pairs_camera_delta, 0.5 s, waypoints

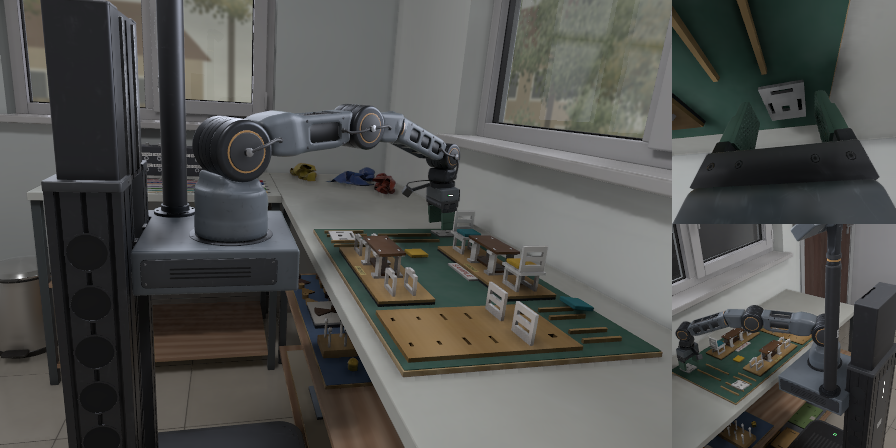R 301 -7 1348, 4 96 28, -25 -26 93, 69. Base. Camera 372, 6 -96 -26

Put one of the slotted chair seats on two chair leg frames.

position x=-1 y=+23 z=+6 rotation rx=+0.0 ry=-0.5 rz=-0.1 grip=-40 | base forward=+0 left=+0 turn_left=+0.0
